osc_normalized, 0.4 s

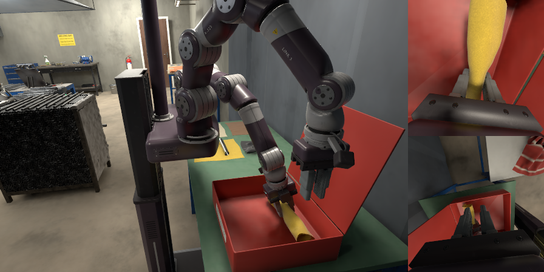R 282 -489 304, 0 1 -100, -100 0 0, 22. L 345 -277 60, 31 1 -95, 95 1 31, 33. Base. Camera 3 -874 631, 10 91 -40, 99 -13 -4

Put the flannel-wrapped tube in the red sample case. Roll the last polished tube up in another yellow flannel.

[0.000, 0.000, 0.000, 0.000, 0.000, 0.000, 0.54, 0.063, 0.003, -0.084, 0.000, 0.000, 0.000, 0.50, 0.000, 0.000, 0.000]
